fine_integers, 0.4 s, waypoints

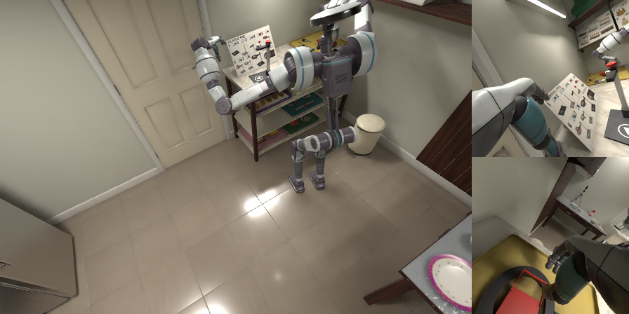R 811 -451 963, 1 1 -100, -95 -31 -1, 34, tips 21 31 153, 33 85 154, 9 85 154. L 623 559 1161, 29 -39 -87, -76 46 -46, 119, tips 21 14 152, 30 -130 154, 6 -130 154. Base. Camera -1082 732 1976, 63 -5 -77, -22 -97 -11
81076,-45144,96310,-25327,18401,-47,3438,2145,3060,15292,3349,8534,15442,899,8543,15432,62328,55928,116105,-14072,26142,-7624,11900,2139,1353,15193,2993,-12964,15359,578,-13014,15447,0,0,0

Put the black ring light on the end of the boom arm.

81092,-45090,96312,-25329,18401,-43,3411,2145,3089,15330,3346,8522,15460,897,8562,15439,63605,56432,116072,-14081,26098,-7619,11900,2139,1353,15193,2993,-12963,15359,578,-13013,15447,-1261,-444,1
